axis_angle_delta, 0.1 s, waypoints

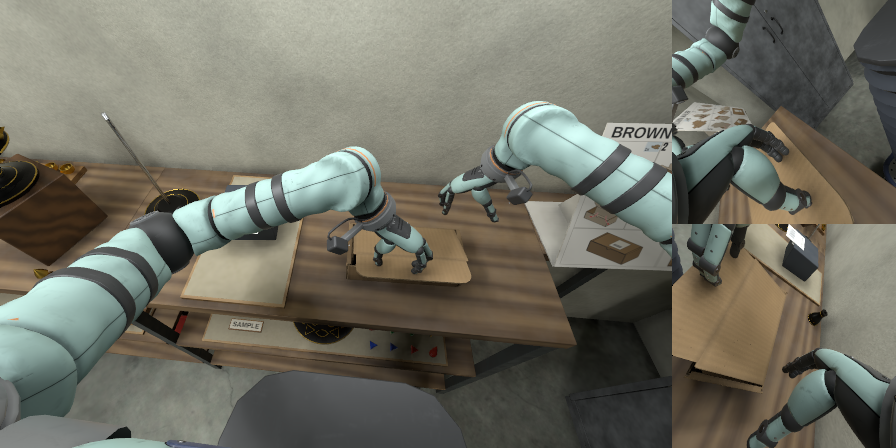R 486 -215 124, -11 -35 -93, 45 81 -36, 81, tips 13 -8 104, 18 84 106, 3 87 106. L 357 -73 123, -3 0 -100, 9 100 -1, 50, tips 13 -8 105, 18 -71 105, 3 -71 105. Base. Head 6 50. Camera 103 7 577, 59 7 -81, 10 -99 -1

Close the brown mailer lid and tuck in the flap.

right position: 1.8 4.4 -0.8; rotation: -0.09 0.87 -0.49 12.2; gripper: 8.0; thumb: 0.0 0.0 0.0; index: 0.0 0.3 -0.1; middle: 0.0 -0.1 0.0
left position: -0.4 0.1 -1.1; rotation: 0.12 -0.98 -0.14 2.0; thumb: 0.0 0.0 0.0; index: 0.0 0.0 0.0; middle: 0.0 0.0 0.0
base: 0.0 0.1 0.0
head: -0.3 -0.1
